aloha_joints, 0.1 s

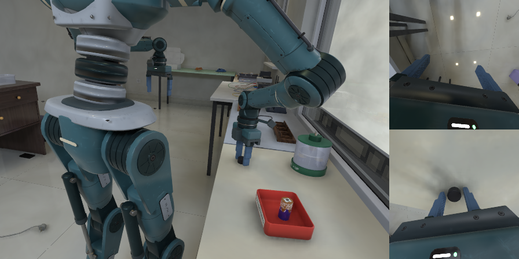R joints 15 49 -52 101 43 -73 -97, 330 -270 14, 0 0 -100, -64 -77 0, 42. L joints 46 40 -57 95 58 -94 44, 463 218 168, 0 0 -100, 0 100 0, 110. Torso joints 494. Base. Camera -394 -492 369, 82 48 -33, 52 -85 6
[0.810, 0.699, -0.993, 1.661, 1.019, -1.642, 0.774, 1.00, 0.255, 0.859, -0.913, 1.770, 0.746, -1.279, -1.688, 0.38, 0.494, 0.000, 0.000, 0.000]

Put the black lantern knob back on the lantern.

[0.810, 0.699, -0.993, 1.661, 1.019, -1.642, 0.774, 1.00, 0.255, 0.859, -0.913, 1.769, 0.746, -1.279, -1.688, 0.02, 0.494, 0.000, 0.000, 0.000]
